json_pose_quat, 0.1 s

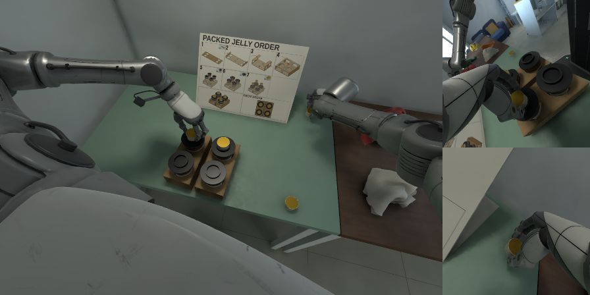R 841 -31 26, 0 0 -100, 97 25 0, 42, tips 14 22 134, 26 79 135, 7 79 135, -11 43 71. L 429 321 122, 0 0 -100, 0 100 0, 36, tips 14 -24 134, 26 -76 135, 7 -77 135, -11 -46 62. Base. Head 28 57. Camera 118 36 667, 48 26 -84, 47 -88 0
{"right": {"position": [0.841, -0.031, 0.026], "rotation": [0.000, 0.610, 0.792, 0.001], "gripper": 0.042, "thumb": [0.014, 0.022, 0.134], "index": [0.026, 0.079, 0.135], "middle": [0.007, 0.079, 0.135], "ring": [-0.011, 0.043, 0.071]}, "left": {"position": [0.429, 0.321, 0.122], "rotation": [0.001, -0.002, 1.000, 0.000], "gripper": 0.036, "thumb": [0.014, -0.024, 0.134], "index": [0.026, -0.076, 0.135], "middle": [0.007, -0.077, 0.135], "ring": [-0.011, -0.046, 0.062]}, "base": [0.000, 0.000, 0.000], "head": [0.494, 0.995]}

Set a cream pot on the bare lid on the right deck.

{"right": {"position": [0.842, -0.031, 0.025], "rotation": [0.001, 0.611, 0.792, 0.002], "gripper": 0.021, "thumb": [0.015, 0.028, 0.134], "index": [0.025, 0.074, 0.135], "middle": [0.007, 0.074, 0.135], "ring": [-0.011, 0.043, 0.070]}, "left": {"position": [0.428, 0.321, 0.119], "rotation": [0.001, -0.002, 1.000, 0.001], "gripper": 0.021, "thumb": [0.014, -0.032, 0.133], "index": [0.025, -0.073, 0.135], "middle": [0.007, -0.073, 0.134], "ring": [-0.011, -0.045, 0.062]}}
